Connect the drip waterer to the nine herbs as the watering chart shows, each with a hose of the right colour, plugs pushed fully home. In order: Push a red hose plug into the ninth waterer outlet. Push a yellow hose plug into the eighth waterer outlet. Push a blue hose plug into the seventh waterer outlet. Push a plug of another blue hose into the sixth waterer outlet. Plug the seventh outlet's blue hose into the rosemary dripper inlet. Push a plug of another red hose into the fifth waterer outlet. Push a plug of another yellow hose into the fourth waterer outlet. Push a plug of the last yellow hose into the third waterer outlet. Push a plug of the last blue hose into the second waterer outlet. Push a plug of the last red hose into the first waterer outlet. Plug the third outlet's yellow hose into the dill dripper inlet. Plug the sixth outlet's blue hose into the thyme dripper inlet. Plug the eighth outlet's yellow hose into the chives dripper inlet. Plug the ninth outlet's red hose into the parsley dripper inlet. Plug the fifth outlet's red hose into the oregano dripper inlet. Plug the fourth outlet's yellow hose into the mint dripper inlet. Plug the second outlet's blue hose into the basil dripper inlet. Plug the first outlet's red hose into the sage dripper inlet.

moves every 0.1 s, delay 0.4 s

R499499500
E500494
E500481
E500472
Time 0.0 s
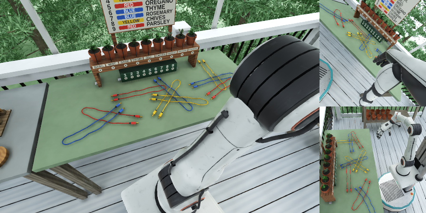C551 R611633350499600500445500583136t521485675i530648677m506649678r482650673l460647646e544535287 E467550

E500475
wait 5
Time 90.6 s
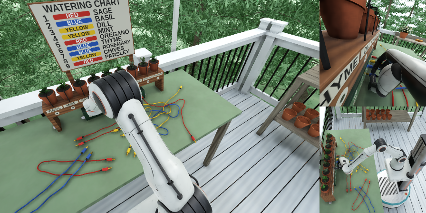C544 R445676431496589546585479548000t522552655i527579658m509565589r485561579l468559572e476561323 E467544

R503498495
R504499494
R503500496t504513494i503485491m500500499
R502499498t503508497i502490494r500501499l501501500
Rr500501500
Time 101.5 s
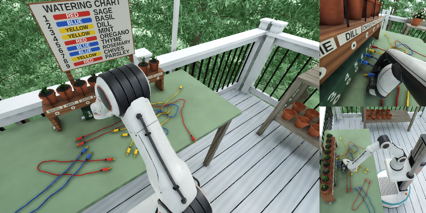C544 R443683420476590536582499557009t525544655i525588656m509561605r486557594l470556585e483554319 E467544

hold
Rt500505500i500496501
R501501499
Rt500505500i500496501
Rt500503500i501495500
Rt500503500i501495500
Rt500498500i501495500
Rt500501499i500498499m500500499r500500499l500500499
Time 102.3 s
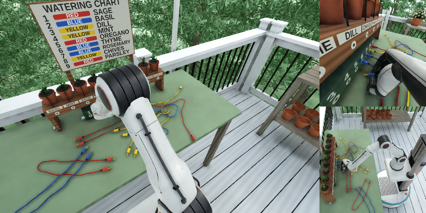C544 R443683420476590536582499557004t525548655i525585657m509561605r486557594l470556585e483554319 E467544

Rt500504498i500496498m500500496r500500496l500500496
Rt500505498i500496498m500499495r500500496l501500496
Rm500500495r500500496l501501496
Rm500500495r500500496l501501496
Rm500500495r500501496
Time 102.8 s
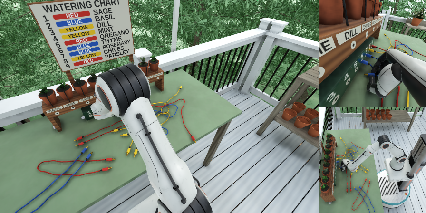C544 R443683420476590536582499557001t525549655i526581657m509561605r486557594l470556584e483554319 E467544

Rm500500496r500501496l500501497
R501498499t501509496i502492496m500501497
R501493499t502515493i503487493m500502498r499501498l500501498
R501488499t502518492i503484491m500501497r499501497l500501498
R500486500m500501497l500501498
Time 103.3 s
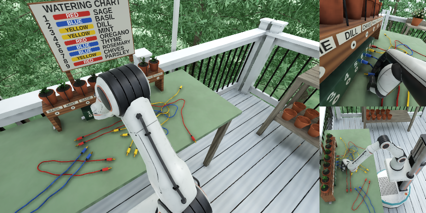C544 R443683420476590536582499557000t525550655i526580656m509561597r486557586l470557578e483554319 E467544

R507480492t501517491i503484491m500501497r500502497l500501498
R519471480t501517491i503483491
R532471474t500513494i502487494m500501498r500502498l500501498
R542480474499501500500t501514493i502487493
R546488476t501516492i501485492
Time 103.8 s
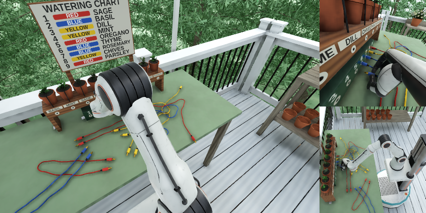C544 R443679420476590536582499557000t526552654i526579656m510563592r486559582l469559574e484552317 E467544

R547489477500501500500t502517491i503484491
R549488476
R548488476499502500500
R549489476
R548489476
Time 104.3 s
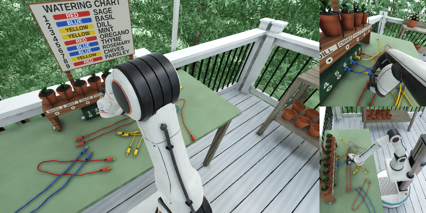C544 R458667409476590536582500557000t525552655i527579656m509565589r486561579l468560572e499540303 E467544

R534492483500501499500
R515496493
hold
Rt501515492i502485492
Rt500511495i501489495m500500499r500501499
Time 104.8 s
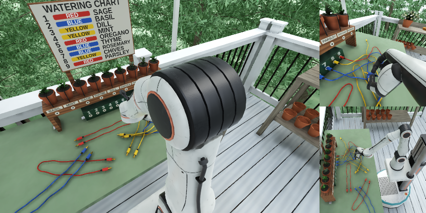C544 R487660395475590536583501556000t526552655i527579656m510565589r486561579l468560572e516534284 E467544

Rt500508496i500492496
hold
hold
R500495500m500500501
R500491499t500510495i502490495
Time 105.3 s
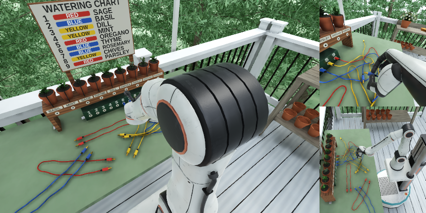C544 R491659394476590536583500555000t525552655i528579656m510565589r486561579l468560572e517534281 E467544

R500488499t500511495
R504487502
R519490510500500499500
R536495518501500499500
R544498522502500498500t501512494i502489494
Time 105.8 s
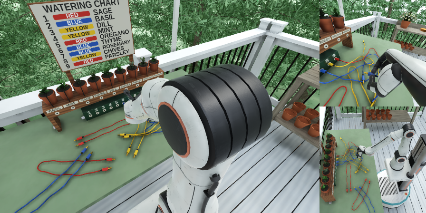C544 R491658393476590536584500555000t525552655i526579657m510565589r486561579l468560572e518533280 E467544

R545497522502500497500t501514493i503487492r499500500
R544497522502501497500t501516492i503484491
R543496522503501497500t501519490i503482489
R541494524503501496500t502521489i504481488
R535491527503501496500t502523487i504479486
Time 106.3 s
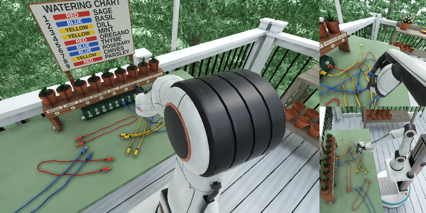C544 R504654401477590537583498555000t525552655i526579657m510565589r486561579l468560572e519533279 E467544

R519483533503501496500
R500478537503501496500
R486481540503501496500
R480488542503501497500
R478495544503500497500
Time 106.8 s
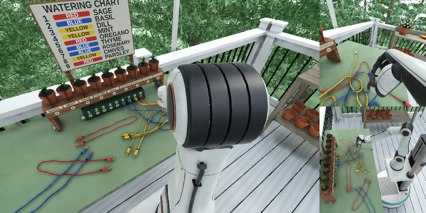C544 R526651415481590540583493556000t525552655i527579656m510565589r485561579l468560572e519534286 E467544

R478499544503500497500
R478502544504500497500
R479505542504500497500
R479514540503500498500
R480520534503500498500
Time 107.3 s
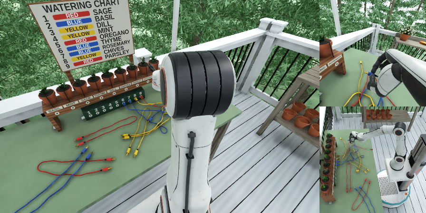C544 R521644435486589543583487554000t525552655i527579656m510565589r485561579l468560572e517537301 E467544

R488514519
R496503506
hold
Rt502519490i503482489m500500499
R500500499t501515493i502486492m500500498r500501498l500500499
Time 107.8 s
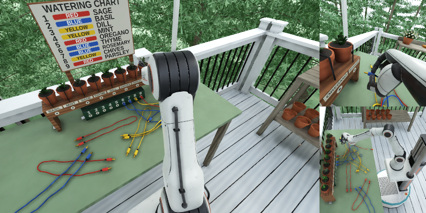C544 R508650459491588546582480554000t525552655i527579656m510565589r485561579l468560572e510547322 E467544

Rt500510495i502490494
Rr500501499l501500500
R500499498m500500501r500500501
hold
hold
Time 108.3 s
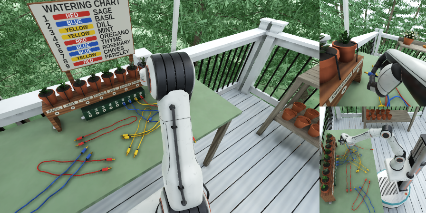C544 R507651461492588548582479554000t525552655i526579656m510565588r485561579l468560571e509548324 E467544

hold
hold
R498498503498502499500
R496498506497505498500
R495498507496506498500t501512495i502489494m500499501l501499501
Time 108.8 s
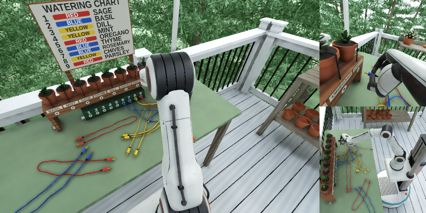C544 R507651461492588548582479554000t524552655i526579656m510565588r486562579l468560571e509548324 E467544

R495497506496506498500t502514493i503486492
R494498507t502516492i503484491
R494499507t502519490i504482489
R496499506t502521489i504480488
R497498504t502520489i504481488
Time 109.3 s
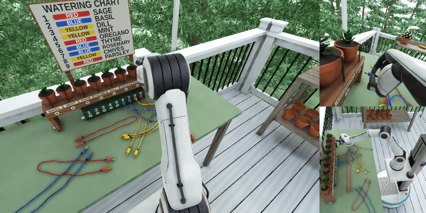C544 R506651463496590544584479549000t524552655i526579656m510564588r486562579l469560572e507551327 E467544

R498499503t501516492i503485491m500501498r500501499l500501499
R499499502t501511495i502488494r500501498
R499498502t500510495i502490494m500501499r500500499
R498498502m500500501
R498498503t501511494i502488493r500500501l501499501
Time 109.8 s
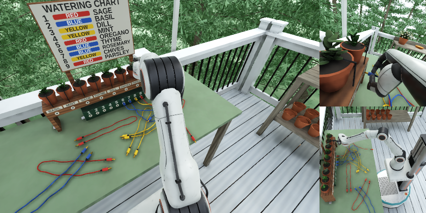C544 R503651467499591542586479547000t525552655i527579657m510564589r486562579l469559572e504554330 E467544

R498499503t502514493i503486492
R497499503t503516492i504484490
R497498503t504518491i504482489
Rt503520490i499480487r499500500
R498499500t506522488i497479486
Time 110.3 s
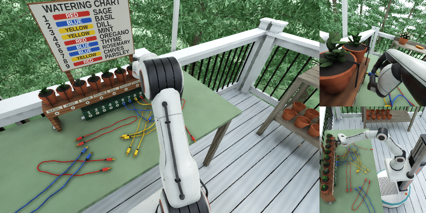C544 R503650468499590543586479547000t523552654i526579657m510565588r486562578l468560571e504555332 E467544

Rt507520489i503479486
Rt507522488i504477485
hold
Rt506520489i503480486
Rt503509496i502490495
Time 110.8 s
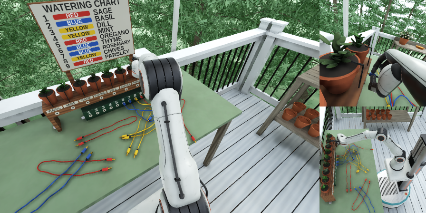C544 R502650469499590543586479547000t521552654i527579657m510565588r485562579l468559572e503556332 E467544

R500499499t500499500i501500500
Ri500501500
Rt500498500i500502500
R502500497501499501500t500497500i499503500
R505500493502498501500t500496500i499504500
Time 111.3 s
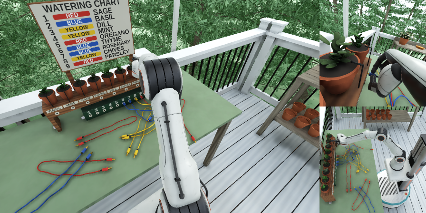C544 R502650469498590543585479547000t522552654i527579657m510565588r485562579l468559572e503556332 E467544

R507500491502497501500t502497500i499505499m500498507r501497504l501498505
R507500491502496502500i499503499m500499508r500498504
R507500492503496502500m499499508r500497509l501498508
R506500491503496502500t501500500m499500508r500499505l501499505
R504500493m500499508l500500504
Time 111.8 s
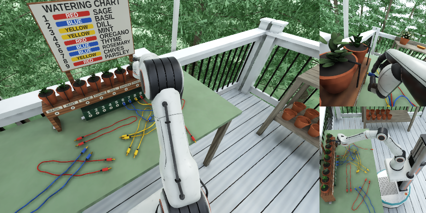C544 R502651468497590544585479548004t521549655i527583657m510565588r485562579l468559572e504555331 E467544

Rm500499505r500500503l501500502
R500500499500499500500m500500503l501500502
Rr500500503l501500502
Rr500500503l500499502
Rm500500501
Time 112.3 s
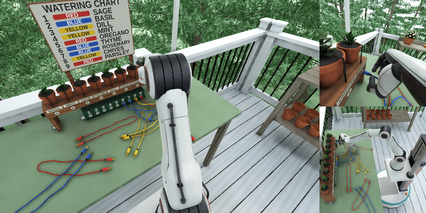C544 R505651465491588547582479553006t524547654i526586657m509562602r486558588l469556581e508550326 E467544

Rr500499502
Rt501504500i500496500l501500500
Rt500505500i500495500
Rt500504500i500495500
Rt500503500i500495500
Rt500503500i500495500
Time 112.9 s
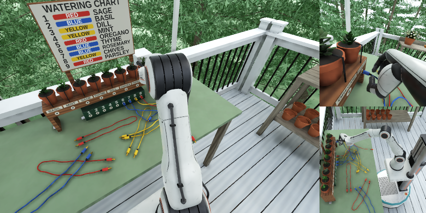C544 R505651465491588547582479554005t524547654i526586657m509562605r486558593l469555584e508550326 E467544

Rt500503500i501495500
Rt500504500i501495500
Rt500504500i501495499
Rt500504500i500499500
R499499501t500501499i500499499
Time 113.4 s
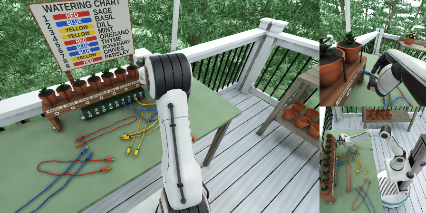C544 R505651465491588547582479554000t524553655i526579657m509562605r486557594l470555584e508550326 E467544

R497499504t501504497i501495497m500500499r500500499
R495498505i501494497m500500497r500500497l500500498
R493497504i501494497m500500496r500500496l500501497
R490496506t502506497i501493497m500500495r500500496l501501496
R489496508t502507497m500500495r500501496l501501497
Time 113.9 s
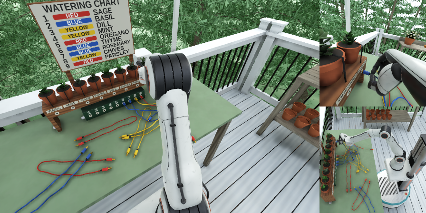C544 R505651465491588547582479554000t524556656i527576658m509562605r486557594l470555584e508550326 E467544

R489497509m500500496r500501497l500501497
R491498508t502508497i502491496m500500497r500501497l500501497
R492498506m500500497r500501497
hold
Rt502509496i502489495m500501497r499501497l500500498
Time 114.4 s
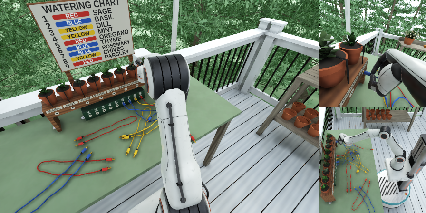C544 R503650467491588547582480553000t523555655i526576657m509562599r486557589l470557580e506552328 E467544

hold
Rt502510495i502488494m500501498r499501497l500501498
hold
R493498505m500500499r500501499
R497499501t502504497i501496496m500499502r500499503l501499502
R500499498t501494499i499506498m500496506r500498506l501499505
R501500498t501489500i499512499m499499506r501497506l500499506
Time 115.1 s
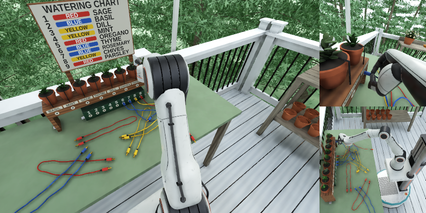C544 R503650467491588547583480553000t523556655i526576658m509563593r485559582l469558575e506552328 E467544

R501493497t500488501i498512500m500498506r500499508l500499503
R502476492t500494501i499507501m500500503r500500506l500500502
R504464487i500502500m500500503r500500503l500500502
R509474482m500500503r500500502l500500502
R511493482m500500503r500500501l501500502
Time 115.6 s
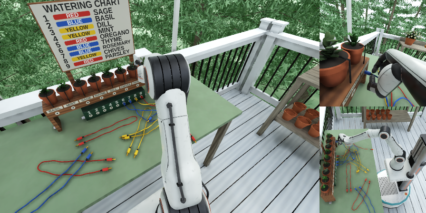C544 R503650466491588547582479554004t524548654i525585656m509561598r486557588l469557580e507551327 E467544

R507500489m500501503l501499501
Rl501499501
hold
Rl501499501
B500501500
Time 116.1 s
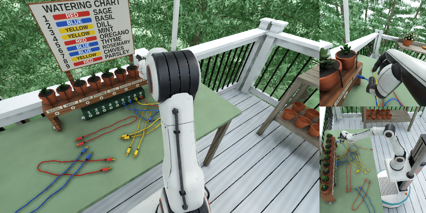C544 R507640459491588548582479554009t524544655i525590656m509560604r486557594l469557583e510545318 E467544

B498507500
B494516500
B490527499
B487536499
B485543500
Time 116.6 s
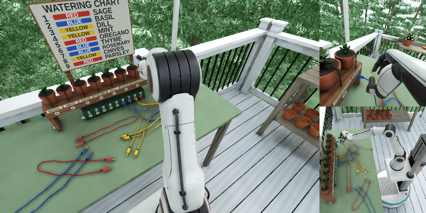C544 R507640459491588547582479554010t524544655i525590656m509561605r486557594l470555584e510545318 E467544

B483550500
B481555499
B479559499
B479561500
B479561500
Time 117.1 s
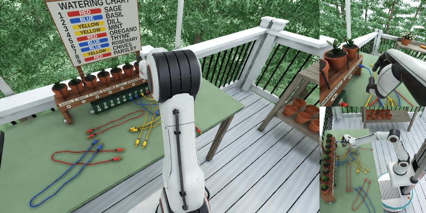C544 R507640459491588547582480554010t524544655i525590656m509561605r486557594l470555584e512544319 E467544

B479561499
B479558499
B481554500
B483548500
B486539499
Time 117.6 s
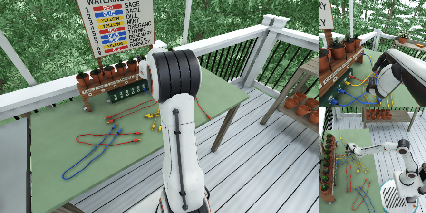C544 R507640459491588547582479554010t524544655i525590656m509561605r486557594l470555584e512545320 E467544

B489530499
B493521500
B496512500
hold
hold
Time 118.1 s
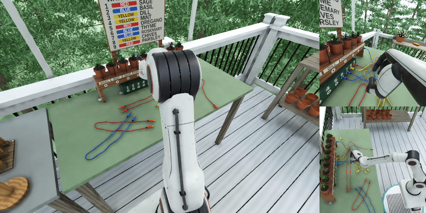C544 R507640459491588547582479554010t524544655i525590656m509561605r486557594l470555584e511545319 E467544

hold
hold
hold
R482499511499489501500
R464499523498478502500
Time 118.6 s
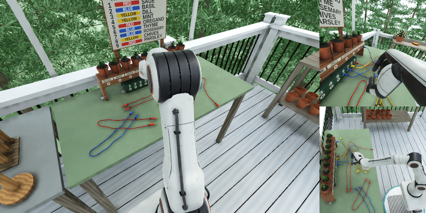C544 R507640459491588547582479554010t524544655i525590656m509561605r486557594l470555584e510545318 E467544

R462499523498477502500i500499500
R466498519498479502500
R469497516499481502500
R473497511499484502500
R478497505499487502500
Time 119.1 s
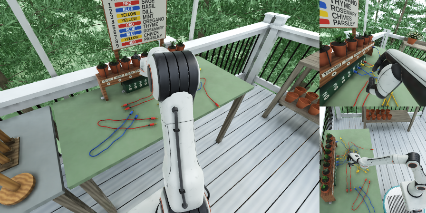C544 R498640464482588543572482567010t524544655i525590656m509561605r486557594l470555584e510546320 E467544

R479497502500488502500
R479498502500488502500
R479499501499488501500
R478499497499488501500
R477498494499487501500
